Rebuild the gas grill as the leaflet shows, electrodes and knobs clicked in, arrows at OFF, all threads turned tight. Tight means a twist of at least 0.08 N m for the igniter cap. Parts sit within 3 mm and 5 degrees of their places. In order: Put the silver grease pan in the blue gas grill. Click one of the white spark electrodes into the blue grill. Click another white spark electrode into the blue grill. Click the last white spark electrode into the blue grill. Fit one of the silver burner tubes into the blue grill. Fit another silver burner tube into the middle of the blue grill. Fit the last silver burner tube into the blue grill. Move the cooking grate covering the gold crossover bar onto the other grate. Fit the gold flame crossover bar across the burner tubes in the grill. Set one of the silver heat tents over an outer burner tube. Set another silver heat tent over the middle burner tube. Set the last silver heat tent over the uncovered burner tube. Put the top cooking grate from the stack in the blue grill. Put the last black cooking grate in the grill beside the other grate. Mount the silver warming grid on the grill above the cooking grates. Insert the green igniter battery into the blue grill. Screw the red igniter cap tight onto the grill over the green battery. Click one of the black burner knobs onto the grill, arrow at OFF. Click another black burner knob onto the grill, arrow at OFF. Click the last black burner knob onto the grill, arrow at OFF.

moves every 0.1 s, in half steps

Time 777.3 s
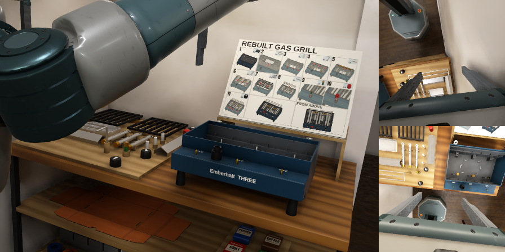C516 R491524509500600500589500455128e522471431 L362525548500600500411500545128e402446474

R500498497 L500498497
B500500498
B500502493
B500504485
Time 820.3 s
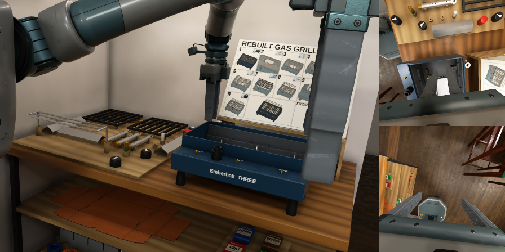C516 R532524338500600500471500404128e460471294 L518571543501600499541501591026e510471464

L406498595e489492591
L406498595e485494595
L404498594e481496596
L404498594e476498598
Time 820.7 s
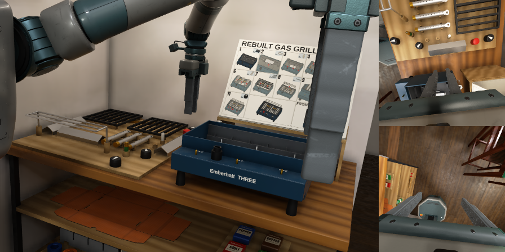C516 R532524338500600500471500404128e460471294 L502571560500600499541501591026e507469481

L406502595
L407510594
L413528588
L424552574
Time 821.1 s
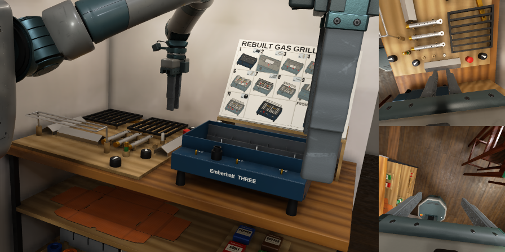C516 R532524338500600500471500404128e460471294 L487574576500600499541501591026e502470500

L442568555
L465574533
L482566516
L493550504
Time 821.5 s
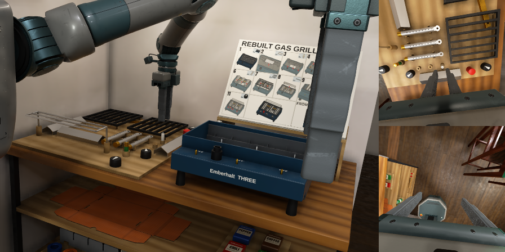C516 R532524338500600500471500404128e460471294 L482587582500600499541501591026e500477511

L496530499
hold
hold
hold
L499498499
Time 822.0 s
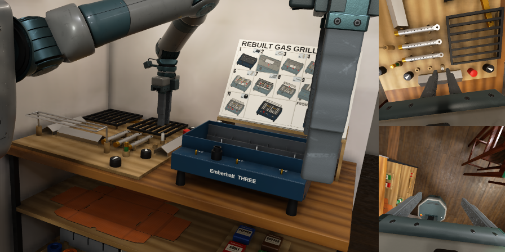C516 R532524338500600500471500404128e460471294 L481590582500600500541500591026e500479512

hold
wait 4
L497516500
L497534503e499516513
L497550503
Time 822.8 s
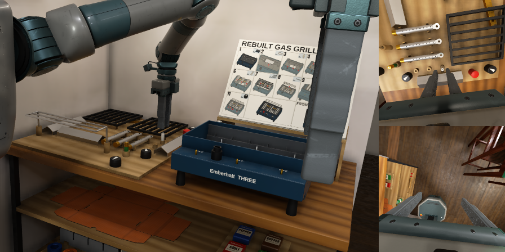C516 R532524338500600500471500404128e460471294 L481594582500600500541500591026e500480513

L497554503
L497548500
L499536499
L499518499
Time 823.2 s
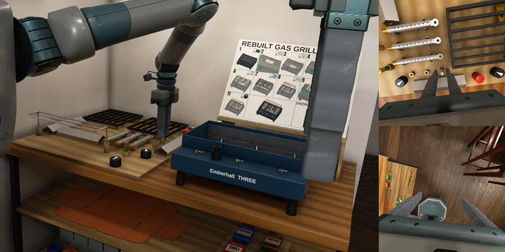C516 R532524338500600500471500404128e460471294 L482602583500600499541501591026e500484517

L499506499503500500500
hold
L497498497500500500474
hold
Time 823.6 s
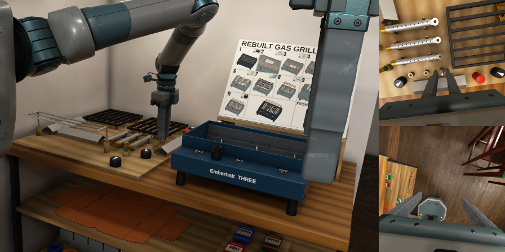C516 R532524338500600500471500404128e460471294 L482603582500600500541500591011e500485517

hold
hold
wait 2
L497484500
L499468499
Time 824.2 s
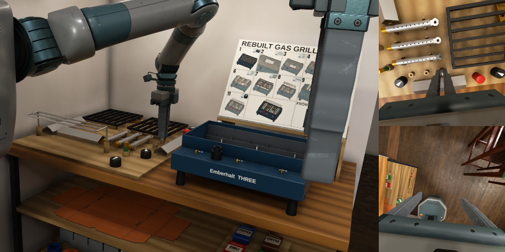C516 R532524338500600500471500404128e460471294 L482602583500600500541500591010e500485517

L500440497
L503418494
L513396484
L524388473
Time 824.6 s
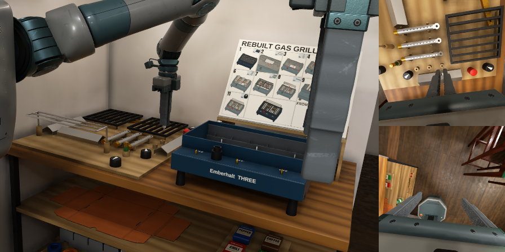C516 R532524338500600500471500404128e460471294 L483587581500600500541500591010e500478512

L542392457
L559404443
L575424430e524466402
L584444420500502500500e525476398
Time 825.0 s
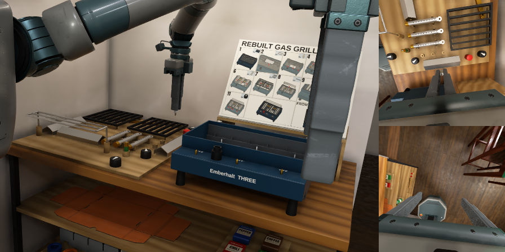C516 R532524338500600500471500404128e460471294 L494572571500600500541500591010e504470497

L590464415e526488399
L593476412
L594488410
L597494410
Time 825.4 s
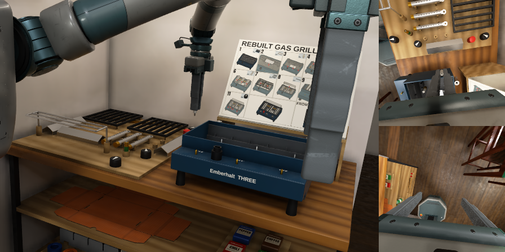C516 R532524338500600500471500404128e460471294 L510568556500600501542500591010e508469479

L597498410
L597498410e517520415
L596498409e512518419
L596498409
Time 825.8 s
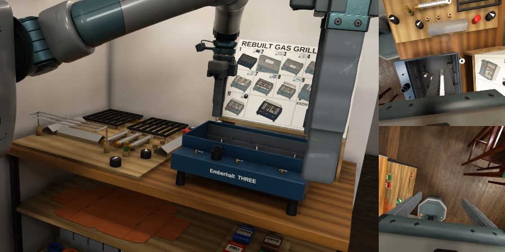C516 R532524338500600500471500404128e460471294 L527568541499600501542500591010e511472464

L596498409
L596498409
L596498409
L596498409
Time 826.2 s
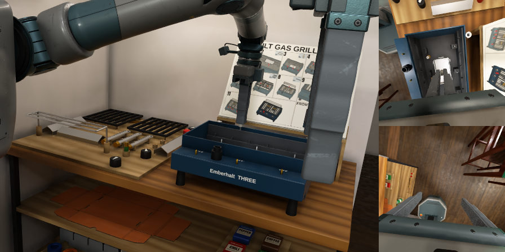C516 R532524338500600500471500404128e460471294 L545568525499600501542500591010e512477451

L596498412e503526452
L596498412
L597500410
L594504410
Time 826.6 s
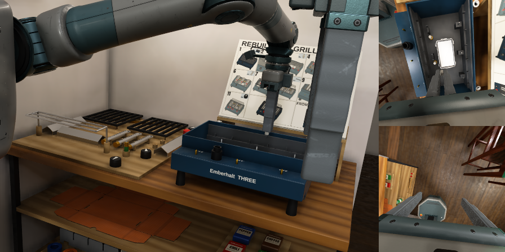C516 R532524338500600500471500404128e460471294 L562568509499600501542500591010e513482443

L593518412
L587536418
L575560430
L558578445
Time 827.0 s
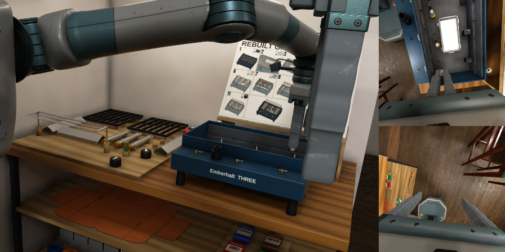C516 R532524338500600500471500404128e460471294 L576576496499600501542500591010e515490439

L534584466
L518576482e510552504
L506558494e509538508
L500540497e506524508
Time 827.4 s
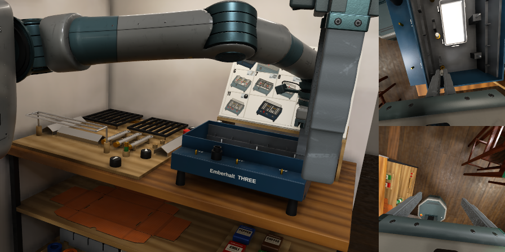C516 R532524338500600500471500404128e460471294 L580589492500600500542500591010e517499439

L497522500e503516506
Le501514501
hold
hold
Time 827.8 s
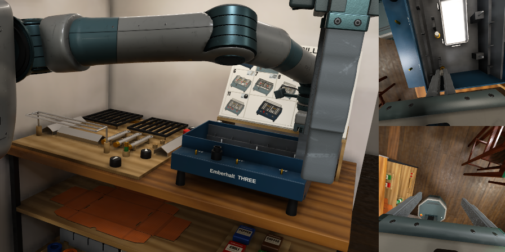C516 R532524338500600500471500404128e460471294 L580591492500600500542500591010e517501439

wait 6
L497500500
L500504503
L500508503
L500510503
